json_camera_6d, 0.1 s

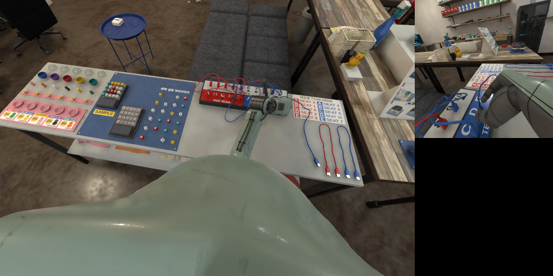R 361 -186 874, 12 -24 96, 98 15 -8, 10, tips 20 35 149, 21 77 150, 8 52 88, -13 48 79. Base. Camera 757, 0 -47 -88
{"arm": {"position": [0.361, -0.186, 0.874], "rotation": [0.130, -0.960, -0.249, 0.985, 0.155, -0.081], "gripper": 0.010, "thumb": [0.020, 0.035, 0.149], "index": [0.021, 0.077, 0.150], "middle": [0.008, 0.052, 0.088], "ring": [-0.013, 0.048, 0.079]}, "base": [0.000, 0.000, 0.000]}

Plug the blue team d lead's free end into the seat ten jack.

{"arm": {"position": [0.360, -0.188, 0.864], "rotation": [0.130, -0.960, -0.249, 0.985, 0.155, -0.082], "gripper": 0.013, "thumb": [0.020, 0.034, 0.149], "index": [0.020, 0.077, 0.150], "middle": [0.008, 0.052, 0.089], "ring": [-0.013, 0.048, 0.079]}, "base": [0.000, 0.000, 0.000]}
